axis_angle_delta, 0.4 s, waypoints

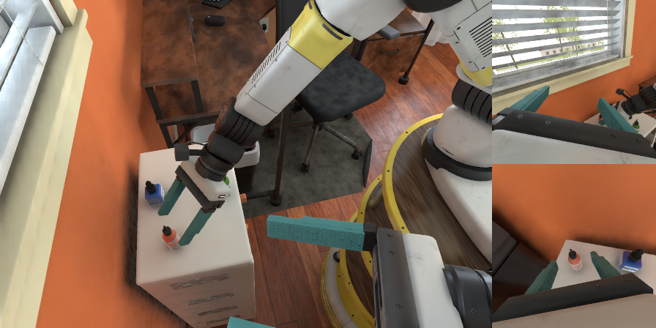R 756 -99 912, 63 33 -70, 46 -89 0, 76. L 618 115 1211, 89 -42 -17, -45 -81 -38, 110. Camera 642 191 1488, -9 -58 -81, -98 19 -3

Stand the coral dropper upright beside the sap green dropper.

right position: 2.9 1.5 -4.0; rotation: -0.25 -0.82 -0.52 0.3
left position: 0.0 0.0 0.0; rotation: 0.06 -0.86 -0.51 0.1
